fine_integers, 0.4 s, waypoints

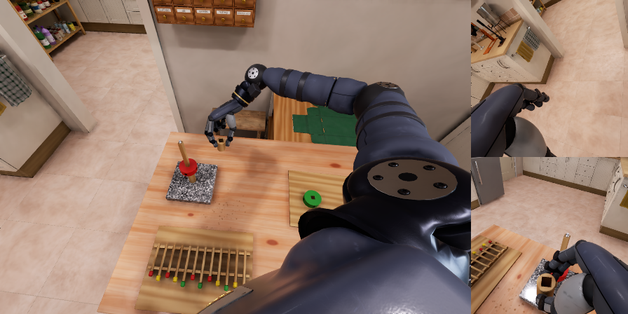R 486 -255 274, -39 31 -87, 57 82 4, 21, tips 15 28 124, 24 64 125, 6 64 125, -10 42 56, -22 41 51. L 497 384 507, 0 0 -100, -100 0 0, 96, tips 15 12 123, 21 -106 124, 4 -106 125, -13 -107 122, -28 -104 102. Base. Head -35 53. Camera 110 -43 769, 49 -35 -80, -58 -81 0
48626,-25473,27371,-7757,-25335,-2565,2068,1529,2828,12425,2372,6364,12543,623,6428,12501,-1005,4216,5606,-2176,4147,5069,49657,38364,50678,22215,-22213,-5,9600,1508,1204,12307,2108,-10568,12423,400,-10621,12530,-1251,-10690,12154,-2811,-10438,10221,0,0,0,-6190,9288

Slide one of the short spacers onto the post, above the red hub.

56877,-15057,31060,-12419,-23422,-3365,606,1713,4516,11894,2260,5477,12290,597,5577,12188,-1017,4237,5583,-2136,4148,5063,49652,38365,50675,22213,-22213,1,9600,1508,1204,12307,2108,-10568,12423,400,-10621,12530,-1251,-10690,12154,-2811,-10438,10221,-1,0,1,-6166,9291
